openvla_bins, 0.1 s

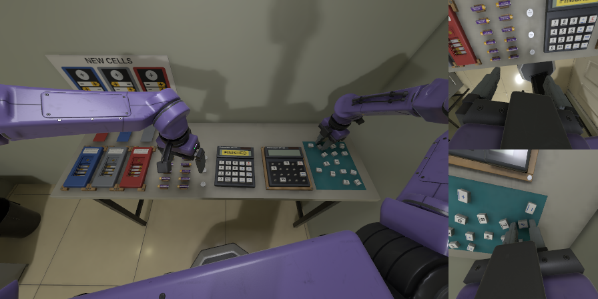R 422 -23 768, -1 57 82, -36 -77 53, 27. L -117 40 538, 0 56 83, 95 26 -18, 94. Base. Camera 649, 0 -56 -83

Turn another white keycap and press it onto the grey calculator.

128 128 128 128 128 128 72 128 128 128 128 128 128 255 128 128 128
